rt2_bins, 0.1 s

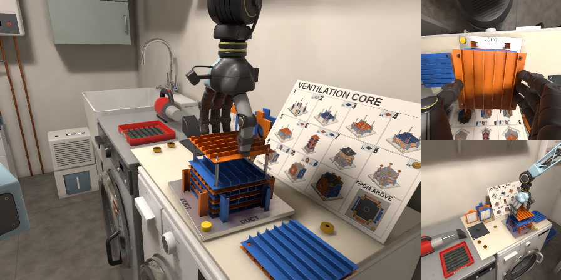R 579 -163 185, 1 0 -100, 42 91 0, 114, tips 0 -71 176, 30 66 178, 0 66 178, -30 66 178. Base. Camera 92 -519 402, 71 60 -36, 65 -76 3

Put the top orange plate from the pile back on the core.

0 128 128 128 128 128 128 90 128 128 128 128 128 128 128 128 128 128 128 128 128 128 128
